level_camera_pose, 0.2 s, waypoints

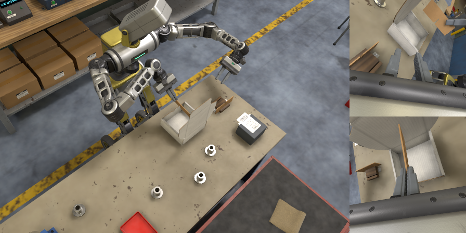R 99 1226 960, 56 76 -34, -74 26 -62, 2. L 348 1238 1112, -54 50 -68, -83 -45 33, 28. Base. Camera 1429, 7 82 57, 100 -8 0
R525807490556576466426526438002 L587809528446550432417455533028 B500500500

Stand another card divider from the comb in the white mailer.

R522811487550572451427504432000 L596817528445558440417472549028
